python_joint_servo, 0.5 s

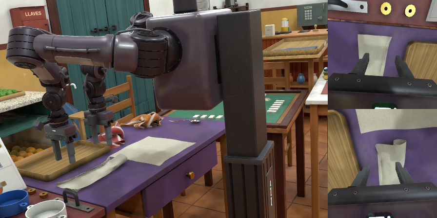R joints 103 13 -119 95 -63 11 89, 462 -33 897, 0 0 -100, -99 15 0, 60. L joints 103 30 -120 97 -65 8 57, 492 143 897, 0 0 -100, 99 -15 1, 60. Torso joints 745. Base. Camera -419 1076 1341, 46 -85 -24, -89 -45 -11
right.servo_j([1.803, 0.234, -2.076, 1.660, -1.098, 0.185, 1.561])
right.gripper.move(0.060)
left.servo_j([1.798, 0.522, -2.095, 1.685, -1.135, 0.144, 0.993])
left.gripper.move(0.060)
torso.move(0.745)
base.move(0.000, 0.000, 0.000)

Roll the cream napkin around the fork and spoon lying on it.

right.servo_j([1.749, 0.186, -2.067, 1.682, -1.088, 0.124, 1.633])
right.gripper.move(0.063)
left.servo_j([1.755, 0.531, -2.092, 1.771, -1.116, 0.067, 1.063])
left.gripper.move(0.069)
